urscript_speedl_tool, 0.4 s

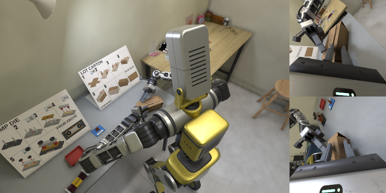R -30 927 814, -50 49 -71, -30 67 68, 37. L -4 931 740, 51 34 79, 23 83 -51, 24. Base. Camera 991, -1 74 68, 100 1 0

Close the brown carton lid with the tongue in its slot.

speedl(in_tool([-0.003, 0.005, 0.003, 0.01, 0.01, 0.00]), a=5) # right
rq_move(177) # right
speedl(in_tool([-0.002, -0.002, 0.002, 0.00, 0.00, 0.00]), a=5) # left
rq_move(200) # left
set_base([0.000, 0.000, 0.000])
